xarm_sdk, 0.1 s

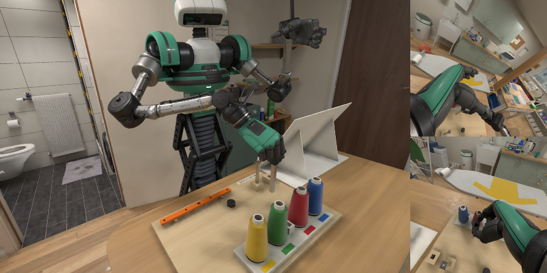R 533 -110 202, 0 46 -89, 100 -1 -1, 5, tips 16 33 124, 17 60 125, 6 45 63, -10 42 56, -22 42 51. L 468 25 531, 16 -94 -29, -98 -18 4, 96, tips 15 12 123, 21 -106 124, 4 -106 125, -13 -107 122, -28 -104 102. Base. Camera 842 -545 464, -78 51 -36, 56 83 -5
right.set_servo_cartesian([533.1, -109.5, 201.8, -179.5, -27.2, 89.3])
right.set_gripper_position(41)
right.move_thumb(15.8, 32.6, 124.0)
right.move_index(17.0, 60.0, 125.5)
right.move_middle(6.4, 44.6, 63.2)
right.move_ring(-9.7, 42.0, 56.2)
right.move_little(-21.9, 41.9, 51.0)
left.set_servo_cartesian([468.0, 24.6, 531.2, 171.9, -73.1, -71.7])
left.set_gripper_position(850)
left.move_thumb(15.1, 12.0, 123.1)
left.move_index(21.1, -105.6, 124.2)
left.move_middle(4.0, -106.2, 125.3)
left.move_ring(-12.6, -106.9, 121.5)
left.move_little(-28.1, -104.4, 102.2)
base.move(0.0, 0.0, 0.0)

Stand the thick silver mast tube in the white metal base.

right.set_servo_cartesian([565.2, -139.2, 198.8, -179.5, -27.2, 88.6])
right.set_gripper_position(0)
right.move_thumb(18.1, 48.7, 119.0)
right.move_index(18.5, 43.7, 119.3)
right.move_ring(-10.6, 41.8, 55.9)
right.move_little(-21.6, 41.9, 50.9)
left.set_servo_cartesian([467.9, 24.4, 531.5, 171.9, -73.1, -71.8])
base.move(0.2, -0.1, 0.0)
